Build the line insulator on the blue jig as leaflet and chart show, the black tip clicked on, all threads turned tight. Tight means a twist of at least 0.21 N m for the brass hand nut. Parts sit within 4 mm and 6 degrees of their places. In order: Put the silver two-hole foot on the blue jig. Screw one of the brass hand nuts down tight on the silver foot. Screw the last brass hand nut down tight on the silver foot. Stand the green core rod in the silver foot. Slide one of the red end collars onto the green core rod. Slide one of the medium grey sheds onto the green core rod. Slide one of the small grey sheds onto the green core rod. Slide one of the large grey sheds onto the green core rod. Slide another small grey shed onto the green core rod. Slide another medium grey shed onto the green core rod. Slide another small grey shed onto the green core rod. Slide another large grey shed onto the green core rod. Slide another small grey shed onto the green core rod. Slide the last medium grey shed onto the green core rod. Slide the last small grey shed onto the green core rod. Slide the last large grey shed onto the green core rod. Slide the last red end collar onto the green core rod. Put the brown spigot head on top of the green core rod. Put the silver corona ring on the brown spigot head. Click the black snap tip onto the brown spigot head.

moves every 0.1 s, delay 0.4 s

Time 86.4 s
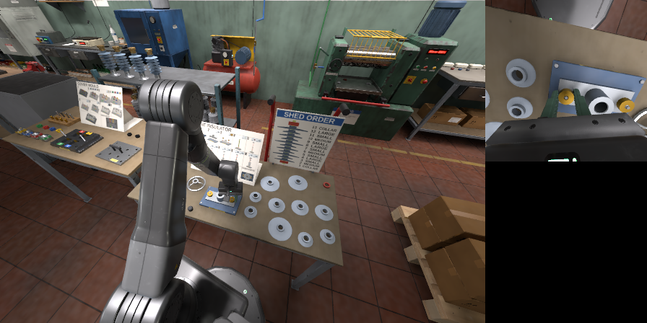C545 R485685362500600500401500514029e463541332 E438545

R501499502500559500500
R501499501500560500500
R501499501501560499500
R501499501501560499500
R501499501500560499500
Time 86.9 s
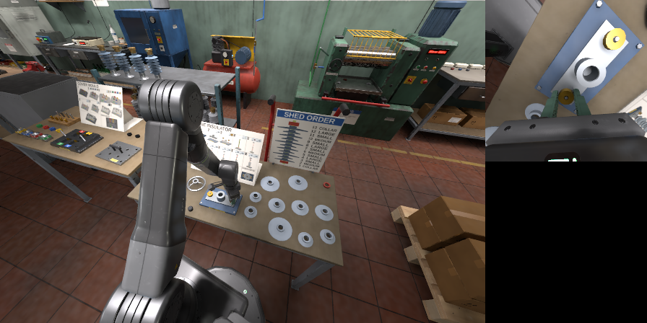C545 R485685362500600500468500595029e463541332 E438545

R501499500500560500500
R501499500501556500500
R501499500501545499500
R501499500500532499500
R500499500500516500500
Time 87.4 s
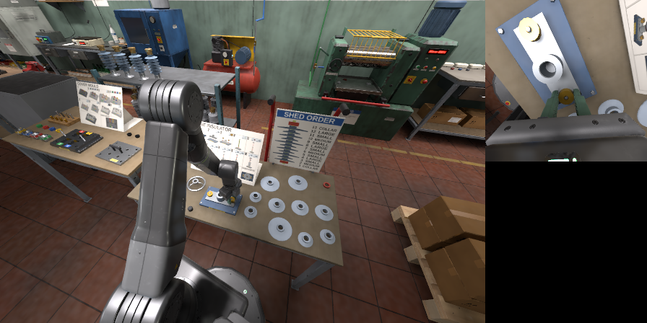C545 R485685363500600500571501571029e463542332 E438545

hold
hold
R500499499500488499510
R500499499500473499509
R500499499500458500500
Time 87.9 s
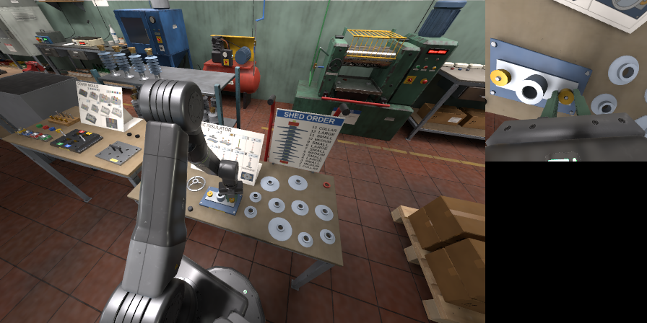C545 R485685363500600500600500507029e463542332 E438545

R500499499500447500500
R500500500500442500500
R500500500500441500500
R500500499500440500500
R499499499500440500500
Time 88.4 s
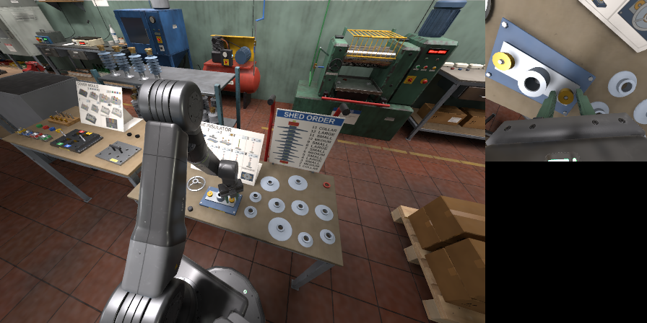C545 R485685363500600500591500542039e463542332 E438545

R499499499500441500500
R499499499500441500500
R500500499500441500500
R500500500500440500500
R500500500500440500500
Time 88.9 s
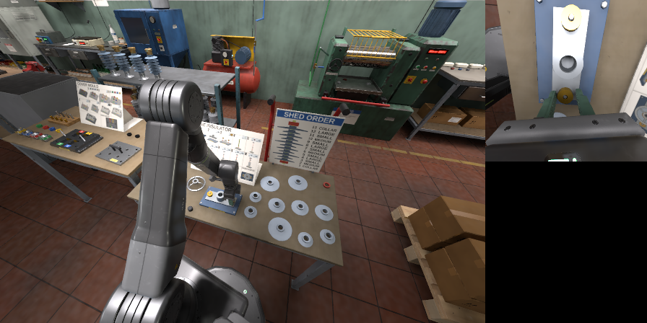C545 R486685363500600500515500599038e463542332 E438545

R499499499500441500500
R499499499500441500500
R500499499500441499500
R500500499500441499500
R499500499500440500500
